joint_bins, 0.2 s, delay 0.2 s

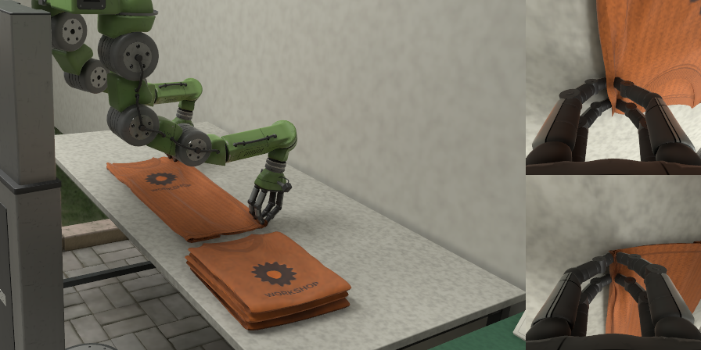R joints 5 5 47 43 129 136 -51, 506 -237 24, -20 2 -98, -97 10 20, 0, tips 18 -6 147, 18 10 147, -18 8 147, -18 -9 147. L joints 15 35 25 26 36 -119 19, 573 352 25, -20 2 -98, -97 10 20, 0, tips 19 5 147, 18 -11 147, -18 -8 147, -18 9 147. Torso joints 735. Base. Camera -629 -1525 775, 62 71 -34, 77 -63 8

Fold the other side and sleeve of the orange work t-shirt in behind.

128 122 128 139 132 121 133 126 128 116 127 128 141 128 128 141 127 128 115 127 129 118 135 137 129 131 126 129 128 139 127 128 115 128 128 115 128 128 141 128 128 128 128 128
